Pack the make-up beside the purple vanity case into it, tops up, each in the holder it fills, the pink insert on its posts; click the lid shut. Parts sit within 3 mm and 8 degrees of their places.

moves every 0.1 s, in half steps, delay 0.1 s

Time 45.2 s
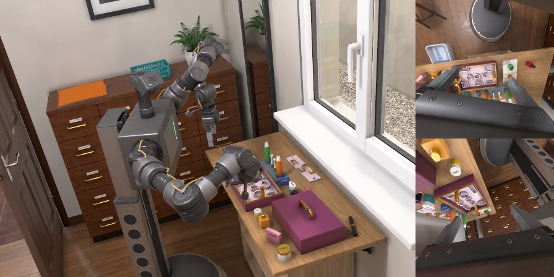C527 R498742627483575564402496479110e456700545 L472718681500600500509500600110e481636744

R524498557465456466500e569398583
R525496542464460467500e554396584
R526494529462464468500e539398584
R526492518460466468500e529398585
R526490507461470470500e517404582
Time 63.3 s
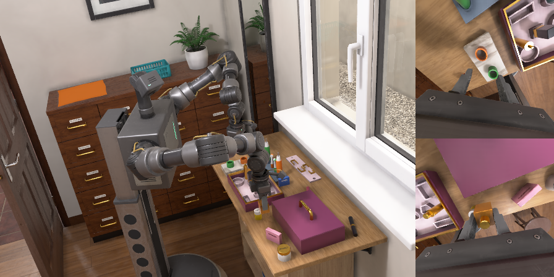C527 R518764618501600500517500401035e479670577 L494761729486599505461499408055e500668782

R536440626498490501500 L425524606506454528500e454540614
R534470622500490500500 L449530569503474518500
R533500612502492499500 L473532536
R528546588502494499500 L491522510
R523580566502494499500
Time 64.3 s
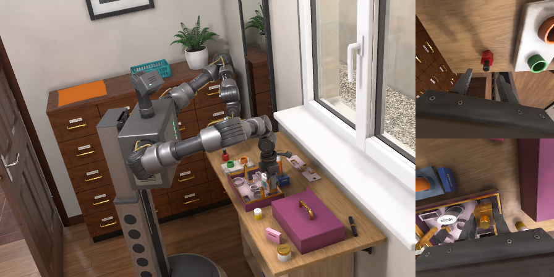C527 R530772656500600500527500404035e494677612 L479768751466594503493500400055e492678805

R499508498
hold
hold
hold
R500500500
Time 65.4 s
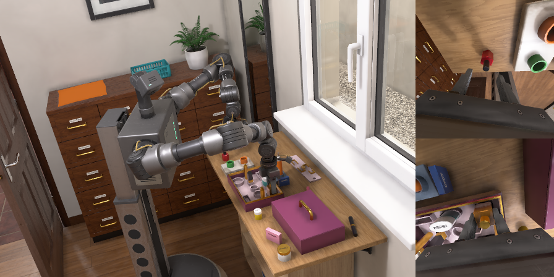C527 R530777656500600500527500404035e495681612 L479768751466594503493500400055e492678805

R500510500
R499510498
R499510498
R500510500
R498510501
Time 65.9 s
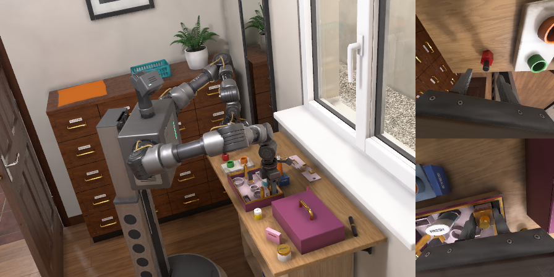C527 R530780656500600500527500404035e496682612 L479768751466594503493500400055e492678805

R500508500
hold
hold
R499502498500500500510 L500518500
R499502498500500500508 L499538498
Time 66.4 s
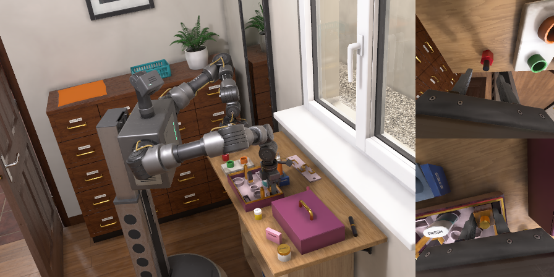C527 R530781656500600500527500404035e496683612 L479768751466594503493500400055e492678805

L497558499
R501496502 L500562500
R501478502 L500552500
R500456500 L500536500499500498483
R499430498 L498518501
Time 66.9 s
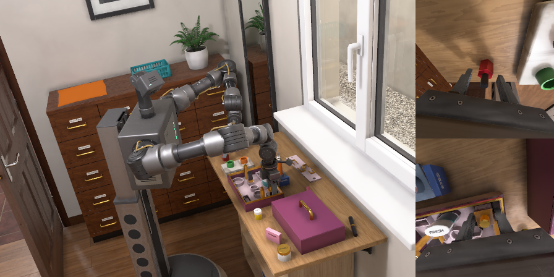C527 R530779656500600500527500404043e496683612 L479780751466594503493500400055e496687803

R498418494 L500508500500500500460
R499428470498502501500 L500502500500500500460
R500452438498506501500 L500500500500500500468
R501476399500516500500e475476424
R504488372500526500500 L499498498
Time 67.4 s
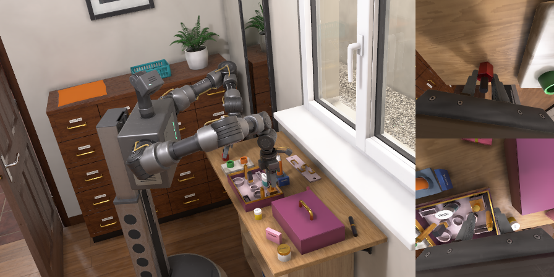C527 R530764649500600499525499403043e492673607 L479782751466594502492500400030e496689803

R503494359500534500500 L500486496502498499500
R503498357500540500500 L500470489502494499500
R502502360500544500500 L506442461503482497500e501450480
R502504360500546500500 L511424429502468495500
R503506357500546500500 L518418403502460495500
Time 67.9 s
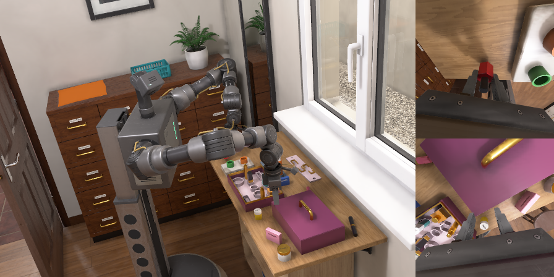C527 R530763616500600500494500400043e484672584 L480775746467595501500501400030e496685802

R504508355500546500500 L524426390501458497500
R503510359500544500500e464514441 L535436379497460499500
R503512359498542501500e467514448 L543446372496462500500
R503510364498536501500e473518457 L551456366493462498500
R501514371500530500500e477520464 L556468362493462498500
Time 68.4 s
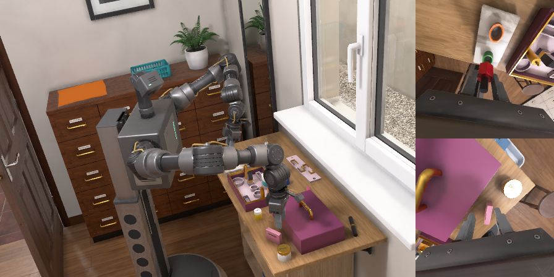C527 R531765582500600500459500409043e475676567 L487759719471595490533501406030e500673787

R501522399500520500500 L555480369493466498500
R501528431 L554492380494470500500
R500532468497504499500 L555504387494472500500e520512419
R501532491497502499529 L559514387496472500500
R501522502 L565524380497472499500
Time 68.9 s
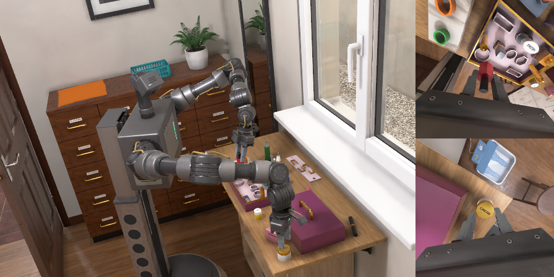C527 R531771563500600500448500415043e472681562 L499755689474594479557497418030e505674766

R500510500500500500500 L566536376500472500500
L562550388501476504500
L553560409504482505500
L535566446
L517564478502496499500
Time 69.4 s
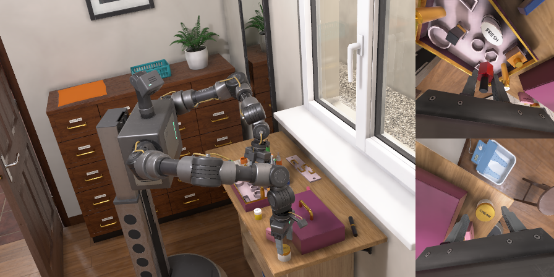C527 R531773563500600500447500415072e472683562 L513765662476594476571500430030e508682739

L504554499
L500538504
L501520504
hold
L500500500
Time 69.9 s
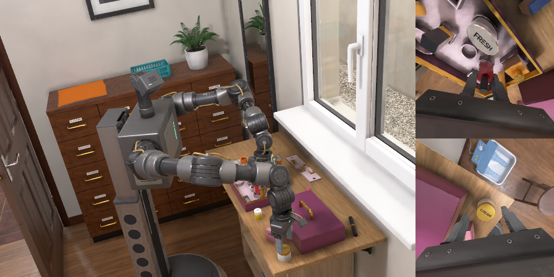C527 R531773563500600500448500415072e472683562 L514775661476594476572500430030e508690734

hold
hold
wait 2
L500502500
L498504501
L498506501
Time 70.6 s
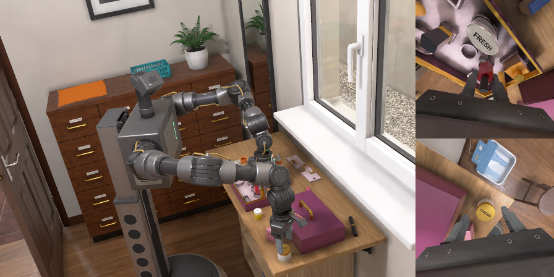C527 R531773563500600500448500415072e472683562 L514775661476594476572500430030e508690734

L498508501
L500510500
L498512501
L498510501
L498510501
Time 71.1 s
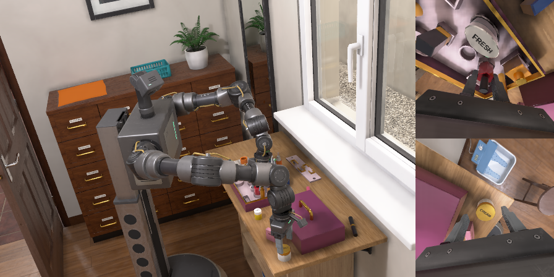C527 R531773563500600500448500415072e472683562 L514777661476594476572500430030e509692734

L500510500
L500510500
L500510500
L500510500
hold
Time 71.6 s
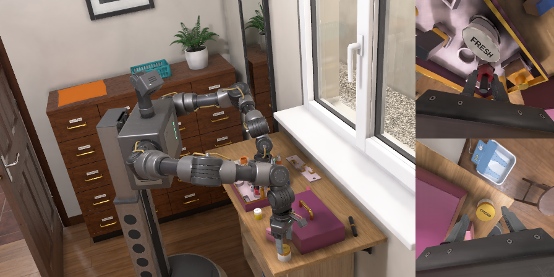C527 R531773563500600500448500415072e472683562 L514780661476594476572500430030e509694734

hold
L501502502
hold
R498512501 L501502502500500500513
R498530501e498528490
R496542501e502544489
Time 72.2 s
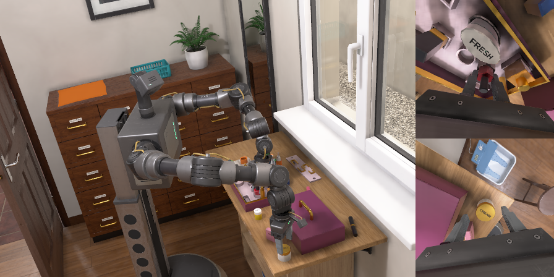C527 R530774563500600500448500415072e472683562 L514780661476594475572500430030e509694734

R497542499
R499530498500500500483 L500488500e498484501
R500516500 L498466501
R501504502500500500460 L499440503
R499500503500500500460 L499416503
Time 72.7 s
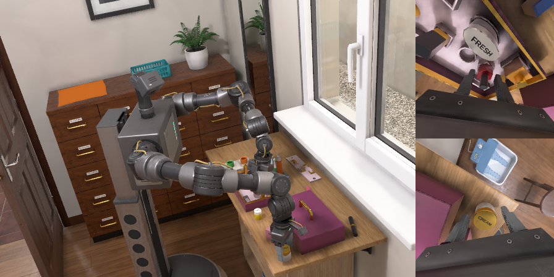C527 R530782563500600500448500415064e473690560 L514777661476594476572500430043e509692734

R498500501500500500460 L505412524502502499500
R500500500500500500490 L511424556507506495500
R500490500500500500490 L518444596514512486494
R500470500500500500490 L528452627521520477500e482420558
R499442503 L531458642527526470500e475414557
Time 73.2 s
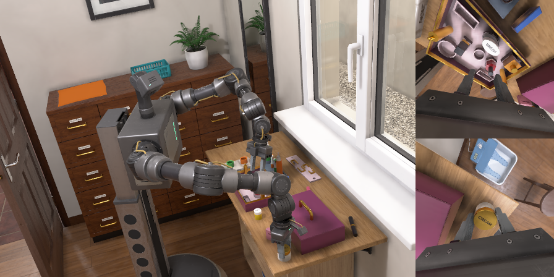C527 R530781563500600500448500415047e473690560 L517760674481597482568500427039e507678741

R499418503 L532460649531532462500e468414555
R492418518 L532464650531536458500e465422559
R484436547 L537466651529538454500e461430566
R475458585 L540468652528536451500e461438575
R469474613e498466511 L540468648524536450500
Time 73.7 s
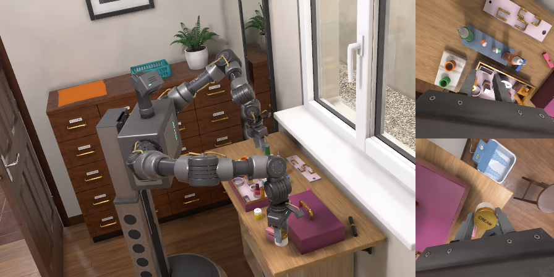C527 R528765569500600500447500415047e470681560 L525751709513599506545499411037e500659757

R463480630e505466519 L537472646521534453500
R457486639e512474525 L537474646518530457500
R458492641502498499500e521484533 L530486634512524465500
R458496641 L526502610506516476500
R459496638501498502500e535476557 L516522575503508486500
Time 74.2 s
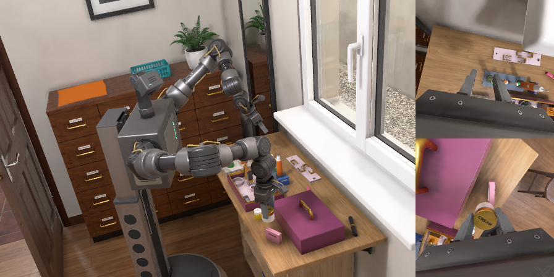C527 R520761600501600499448500415047e472674565 L534745742548587511522500402037e491652782

R459498638501498502500e538470571 L509540539
R459500638e542474580 L502538512
R459500638503498501500e543484584 L500524500
R457498639
R457498639
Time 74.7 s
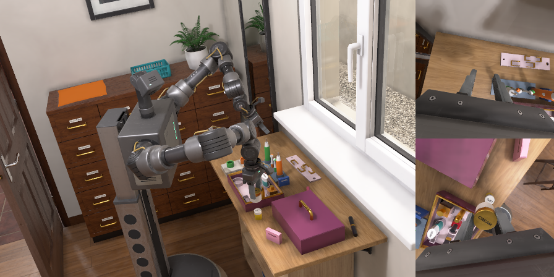C527 R511761632500600499449500414047e481669581 L536752749552585511520500402037e491659791

R456500641500498500500
R458502641
R458504641e529498624
R459508638501498502500e521500627 L499500498
R460514634
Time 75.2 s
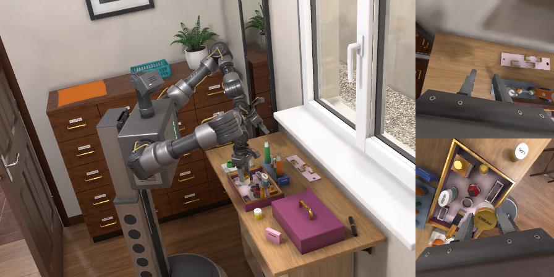C527 R501761666500600499450499413047e490668607 L536752749552585511520500402037e491659791

R461524627502498499500
R469538602
R478552566
R491554531
R497548510
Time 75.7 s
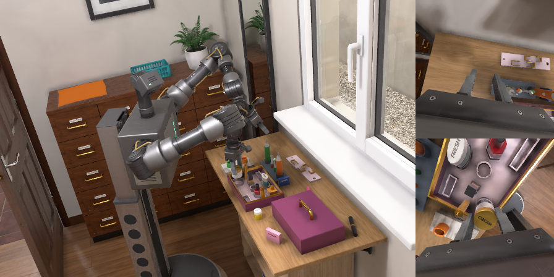C527 R494770690500600500451500413047e494674633 L536752749552585511520500402037e491659790

R500530500
R499514498
hold
hold
hold
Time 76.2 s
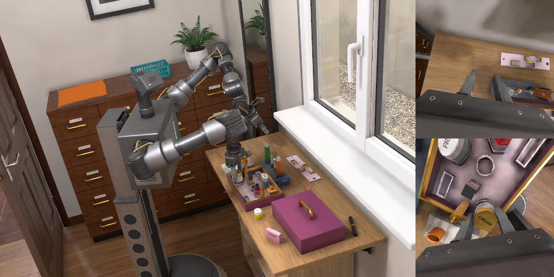C527 R494775690500600500451500413047e495679635 L536752749552585511520500402037e491659790

R500500500
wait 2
R500502500
R500504500
R500508500
R500510500
R500510500
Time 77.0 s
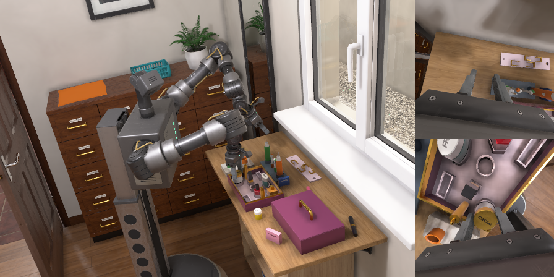C527 R494776690500600500451500413047e495680635 L536752749552585511520500402037e491659791

R500510500
R500510500
R500510500
R500510500
R500510500
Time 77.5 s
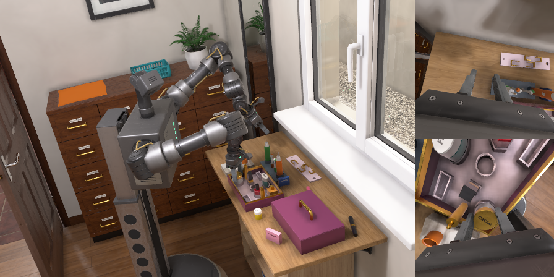C527 R494779690500600500451500413047e496682636 L536752749552585511520500402037e491659790

R500510500
R500508500
hold
hold
R500502500500500500510
